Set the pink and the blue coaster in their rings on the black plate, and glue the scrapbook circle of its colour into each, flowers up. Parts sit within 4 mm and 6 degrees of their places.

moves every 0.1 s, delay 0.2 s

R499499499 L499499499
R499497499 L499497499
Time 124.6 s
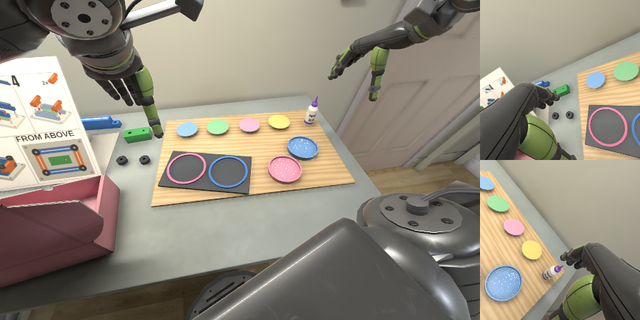C550 R568558363500600500449499586096t515488623i521606624m504606625r487607622l472604602e620531281 L458553327499600501550501414096t515512623i521394624m504394625r487393622l472396602e404521268

R499491499e500493500 L499492499e501492501
R499484499e500485500 L499485499e501485501
R499478500e500480500 L499478499e501479501
R499474499e500479501 L499474499e502477500
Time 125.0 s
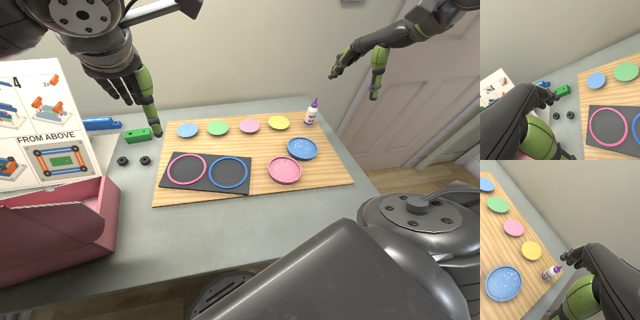C550 R568558363499600500449500586096t515488623i521606624m504606625r487607622l472604602e620532281 L458553327499600501550501414096t515512623i521394624m504394625r487393622l472396602e404522267

R499474499e500479501 L499474499e502477500
R499477499e500480500 L500478499e502479501
R500479499e500480500 L500480499e501480501
R500480499e500480500 L499480499e501480501
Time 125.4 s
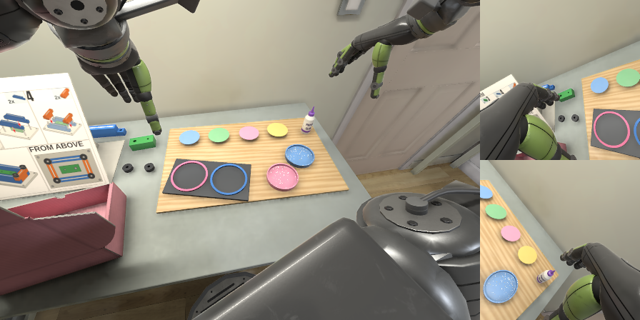C550 R568557363499600500449499586096t515488623i521606624m504606625r487607622l472604602e620530282 L458551327499600501550501414096t515512623i521394624m504394625r487393622l472396602e405520267

R499479499e500480500 L499479499e501480501
R499479499e500480500 L499480499e501480501
R499479499e500480500 L499480499e501480501
R499479499e500480500 L499479498e501480501
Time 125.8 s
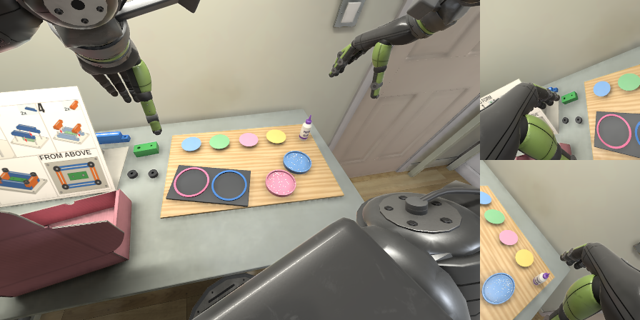C550 R568557363499600500449500586096t515488623i521606624m504606625r487607622l472604602e620532281 L458551327499600501550501414096t515512623i521394624m504394625r487393622l472396602e405521267

R499480498e500481499 L500481498e501480501
R500485498e501481498 L500486498e500483501
R500492499e501488498 L499492499e500490502
L499497499
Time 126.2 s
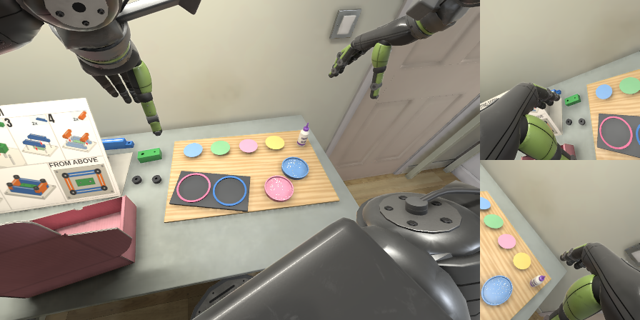C550 R568557363499600500449500586096t515488623i521606624m504606625r487607622l472604602e620531281 L458552327499600501550501414096t515512623i521394624m504394625r487393622l472396602e405521267

hold
hold
hold
hold
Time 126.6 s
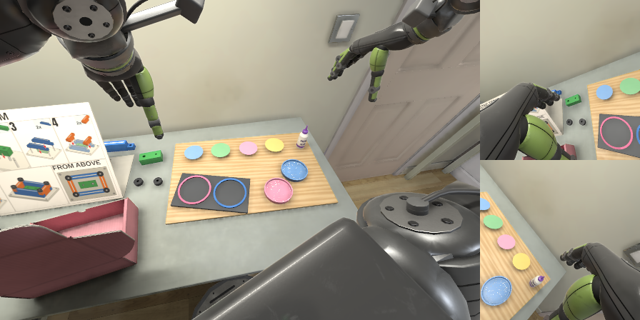C550 R568559363500600500449500586096t515488623i521606624m504606625r487607622l472604602e620531281 L458554327499600500550501414096t515512623i521394624m504394625r487393622l472396602e404521267

Re502509503
Re503518508
Re503522511
Re502521511
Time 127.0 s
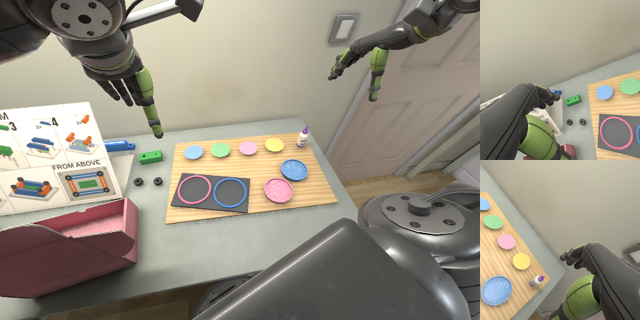C550 R568559363499600500449499586096t515488623i521606624m504606625r487607622l472604602e621534283 L458553327499600501550501414096t515512623i521394624m504394625r487393622l472396602e404521267

Re501520511
Re500519511
Re499517511
Re499517510
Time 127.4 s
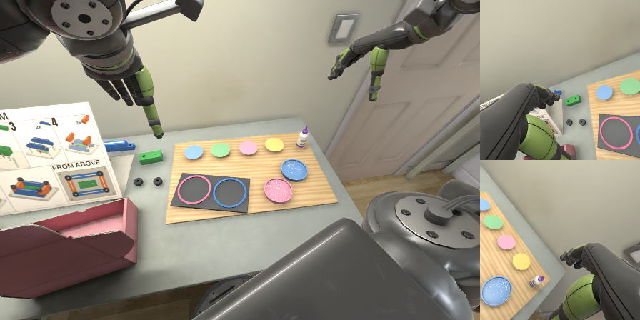C550 R568559363499600500449499586096t515488623i521606624m504606625r487607622l472604602e621541286 L458553327499600500550501414096t515512623i521394624m504394625r487393622l472396602e404521267

hold
Re499506505
hold
hold
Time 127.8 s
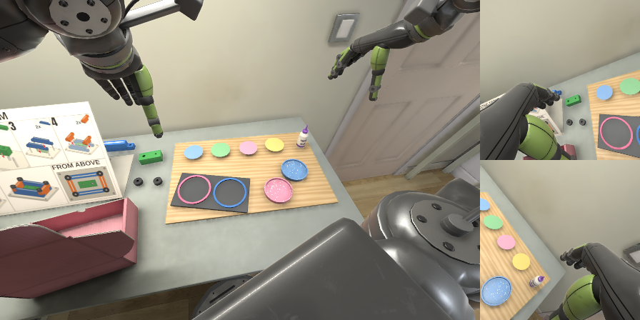C550 R568558363500600500449500586096t515488623i521606624m504606625r487607622l472604602e621547290 L458553327499600500550501414096t515512623i521394624m504394625r487393622l472396602e404521267

hold
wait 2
B498495499
B494485498
B490475497
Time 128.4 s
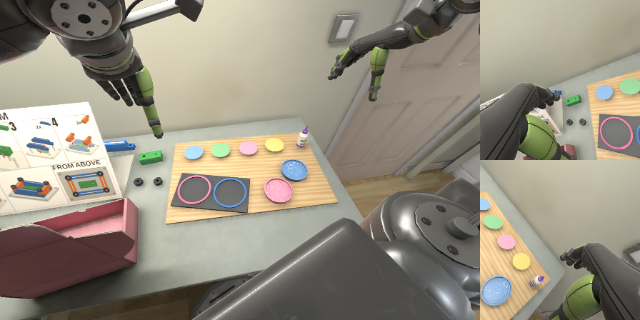C550 R568559363500600500449500586096t515488623i521606624m504606625r487607622l472604602e621548291 L458553327499600500550501414096t515512623i521394624m504394625r487393622l472396602e404521267

B486466495
B483458493
B480452493
B479449493
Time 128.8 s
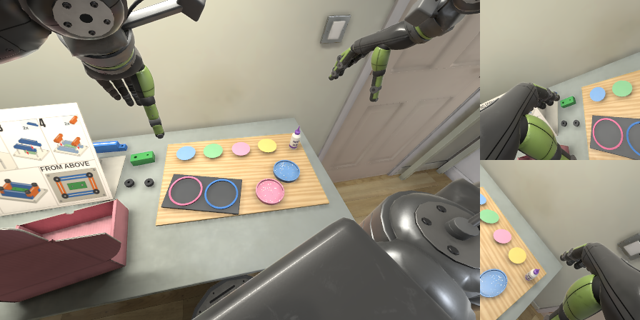C550 R569558363500600500449500586096t515488623i521606624m504606625r487607622l472604602e625548290 L458553327500600501550501414096t515512623i521394624m504394625r487393622l472396602e409521268

B478448492
B478448492
B480451493
B482456494
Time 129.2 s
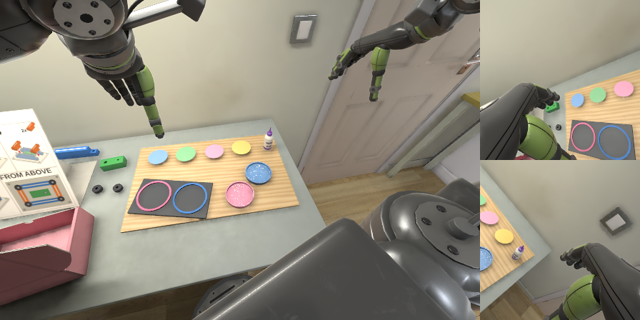C550 R569559363499600500449500586096t515488623i521606624m504606625r487607622l472604602e621548290 L458553327499600500550501414096t515512623i521394624m504394625r487393622l472396602e404521267

B484462494
B488470495
B492479497
B496490499
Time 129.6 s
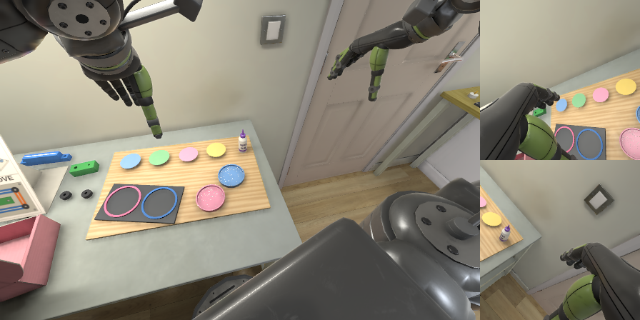C550 R568559363499600500449500586096t515488623i521606624m504606625r487607622l472604602e620548291 L457553326499600500550501414096t515512623i521394624m504394625r487393622l472396602e403521267

hold
hold
hold
hold
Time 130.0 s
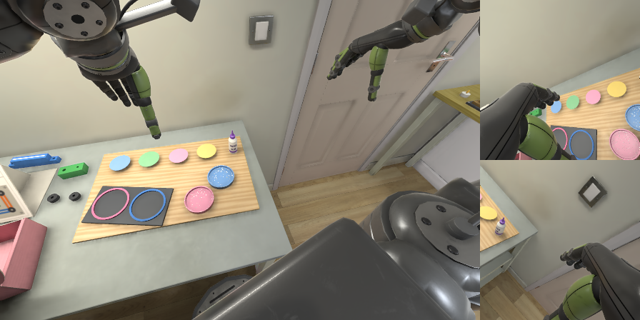C550 R567559362499600500449500586096t515488623i521606624m504606625r487607622l472604602e619548291 L456553326499600501550501414096t515512623i521394624m504394625r487393622l472396602e402521266

hold
hold
hold
hold
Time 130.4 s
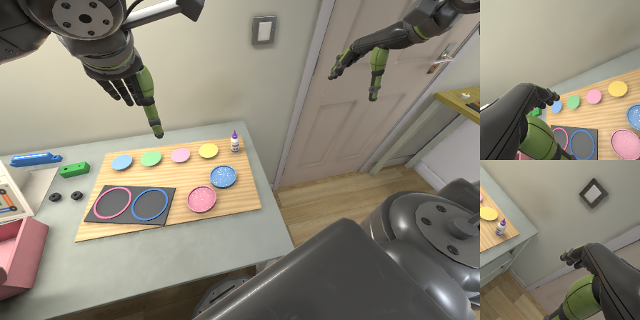C550 R568559363500600500449500586096t515488623i521606624m504606625r487607622l472604602e621548291 L458553327499600500550501414096t515512623i521394624m504394625r487393622l472396602e405521268

hold
hold
Rt500499499i500502499
Rt500492497i500509496m500505498r500502499
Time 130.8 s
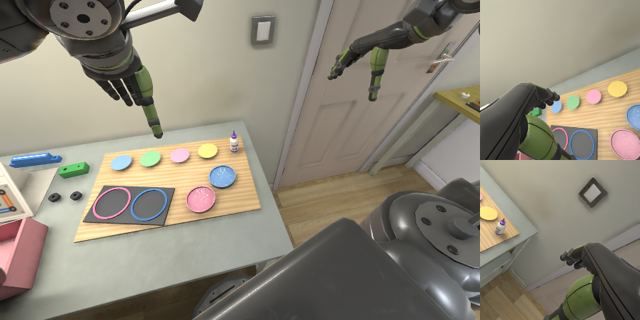C550 R568558363500600500449500586096t515488623i521606624m504606625r487607622l472604602e621548291 L457553327499600501550501414096t515512623i521394624m504394625r487393622l472396602e404521267

Rt498485492i500516491m500513492r500510495l499505497
Rt499480487i500522485m500519487r500514491l499511492
Rt500483487i500515488m500518486r500520485l498518484
Rt500490490i500511489m500512490l499514487
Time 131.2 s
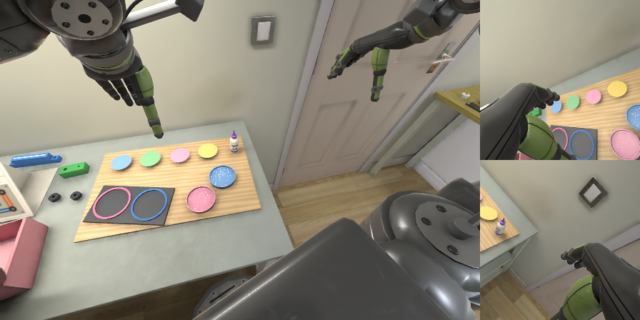C550 R568559363500600500449500586096t514478619i521615620m504614621r487612619l471607601e621548291 L458553327499600500550501414096t515512623i521394624m504394625r487393622l472396602e404521267

Rt501494494r500510492
Rt501498497l499505494
Rt501501501i500499501m500499501r500499501l500501499
R496502498t500508508i500487511m500488510r500488510l502489511
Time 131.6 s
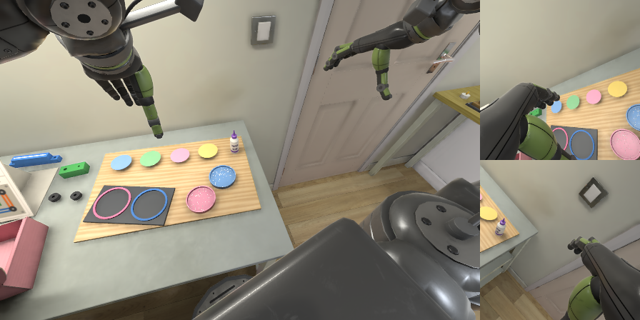C550 R568559363500600500449500586096t514464607i521629608m504629609r487629606l470622587e621548291 L458553327499600501550501414096t515512623i521394624m504394625r487393622l472396602e404521267

R489507497500499500500t500512510l502489511
R477517496500497500500t500512509i500486510m500488509r500487509l502489510
R465527495500495500500t500509505i500491505r500494504
R457535493500494500500m500495504r500494503l500498501
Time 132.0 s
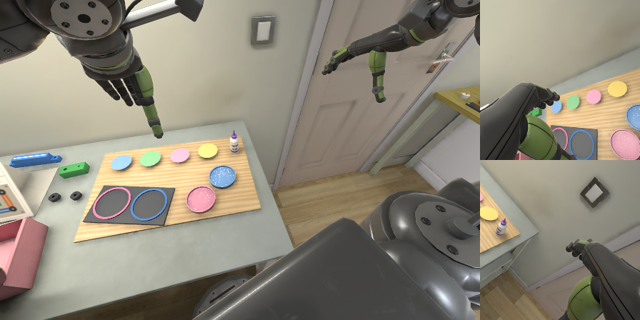C550 R566560363500600500449500586096t515470613i521621616m504621616r487621613l471615594e621548291 L458553327499600501550501414096t515512623i521394624m504394625r487393622l472396602e404521267

R453538493500493500500t500503501m500496502r500497502
R451538493500493500500t500503502m500497502
R452538493501494501500t500501501i500496502m500497501l499503498
R452538492501494501500t500512503i500490503m500494501
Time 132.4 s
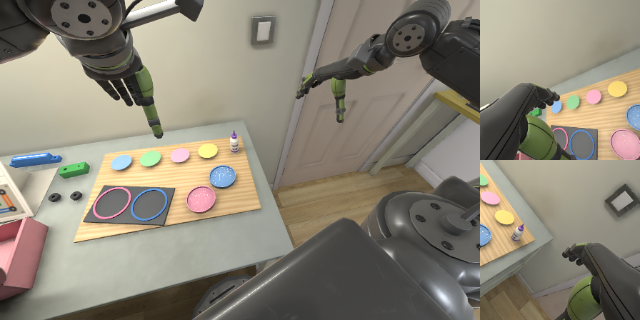C550 R549575361500600500442500581096t515480618i521612621m504614621r487613618l473607600e619548295 L458553327499600501550501414096t515512623i521394624m504394625r487393622l472396602e404521267

R452538492500493500500t500499500i500501500m500501500
R452538493500493500500t500499500m500502500l499503498
R452538493500494500500i500506498
R452538493501494500500l500501499
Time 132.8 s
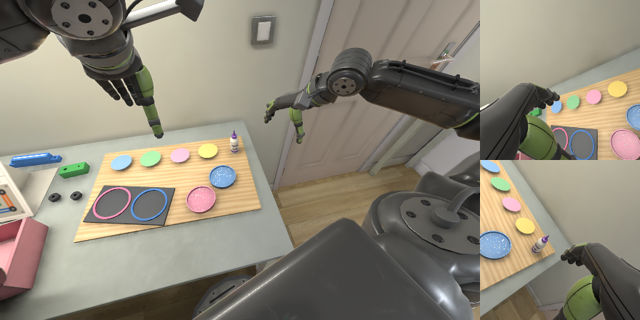C550 R528592358500600500434500575096t515487621i521606623m504609623r487613618l472608599e613551308 L458553327499600501550501414096t515512623i521394624m504394625r487393622l472396602e404521267

R452538493501493501500e469520533
R453538493500493501500
R453538494500494500500
R456536493501494500500
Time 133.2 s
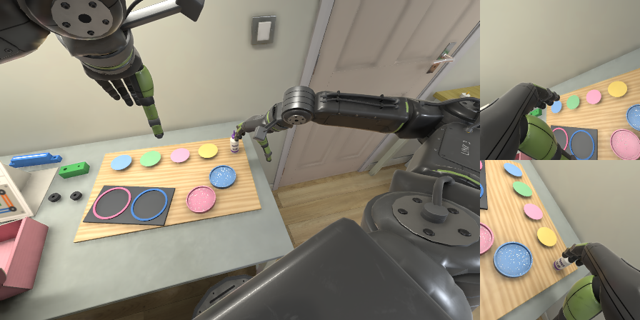C550 R507610355500600500427500568096t515482620i521612621m504612622r487613618l472610598e600559323 L458553327499600500550501414096t515512623i521394624m504394625r487393622l472396602e405521267

R461531494501495500500
R471523496501496500500
R482514497
R491507497500499500500
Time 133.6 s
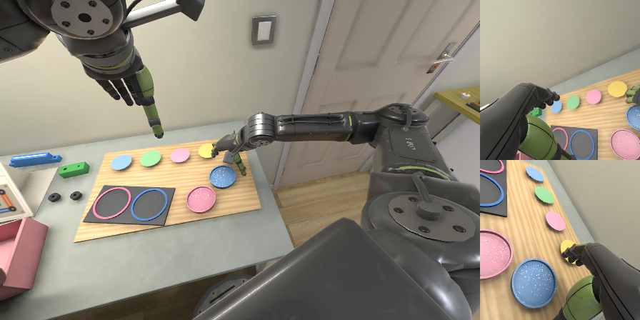C550 R488626353500600500421500561096t515482620i521612621m504612622r487613618l472610598e584570334 L458553326499600501550501414096t515512623i521394624m504394625r487393622l472396602e405521267

hold
hold
hold
hold
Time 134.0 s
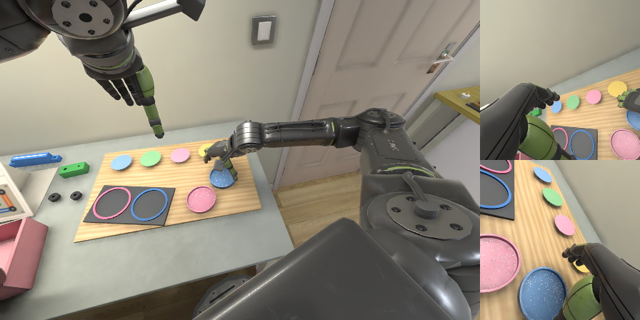C550 R483630352501600500420501559096t515482620i521612621m504612622r487613618l472610598e579574335 L458553326499600501550501414096t515512623i521394624m504394625r487393622l472396602e405521267

hold
R499497499
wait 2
R500499498
R500502498
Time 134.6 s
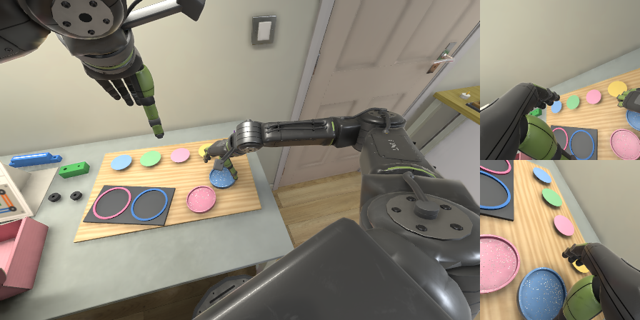C550 R483630352500600500420500559096t515482620i521612621m504612622r487613618l472610598e579574335 L458553327499600500550501414096t515512623i521394624m504394625r487393622l472396602e405521267

R500506499
R500513499
R501518499
R501517499
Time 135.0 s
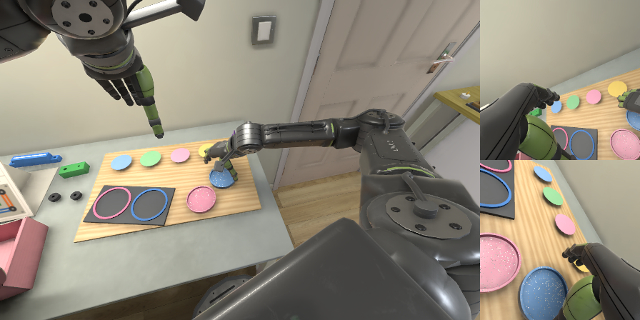C550 R483633352500600500420500559096t515482620i521612621m504612622r487613618l472610598e579575335 L458553327499600501550501414096t515512623i521394624m504394625r487393622l472396602e405521267

R500514499
R500511498
R500507498
R500504499
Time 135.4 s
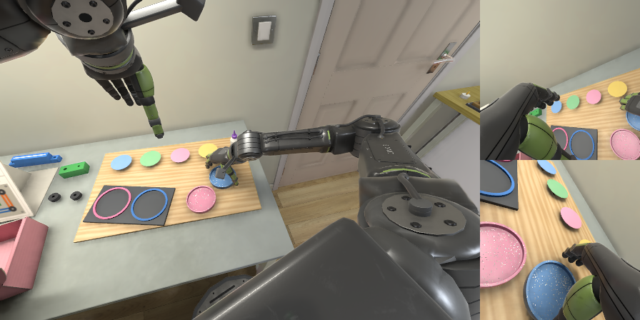C550 R483639352500600500420501559096t515482620i521612621m504612622r487613618l472610598e579577334 L458553327499600500550501414096t515512623i521394624m504394625r487393622l472396602e405521267

hold
hold
R499499498
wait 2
Rt500504502i500494503m500493503r500494503l500494504
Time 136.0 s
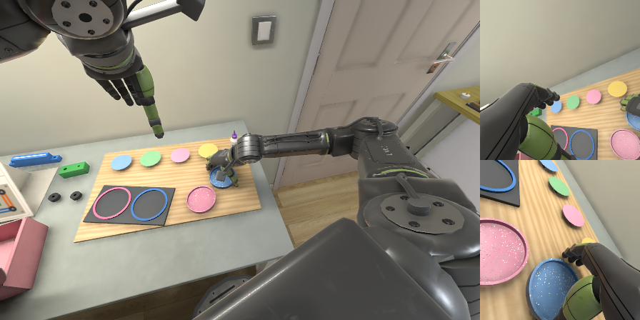C550 R483641352500600500420500559096t515482620i521612621m504612622r487613618l472610598e578579334 L458553327499600501550501414096t515512623i521394624m504394625r487393622l472396602e405521267

Rt500512504i500488504m500487503r500488503l500490506
Rt500512504i500488504m500487502r500488503l500490506
Rt500509502i500491502m500489500l500493504
Rt500495498i500496501m500500501r500493500l500495503
Rt500500499i500495501m500500501
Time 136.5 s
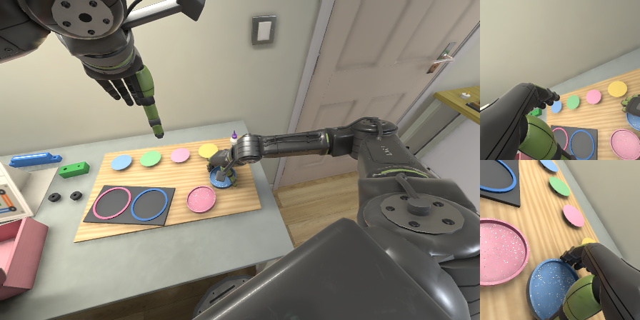C550 R483641352500600500420500559096t515490623i521602625m504602625r488602621l472601604e578579334 L458553327499600500550501414096t515512623i521394624m504394625r487393622l472396602e405521267

Rt500506501i500495501
Rt500511503i500495501m500497500
hold
Ri500494501r500499500l500499500
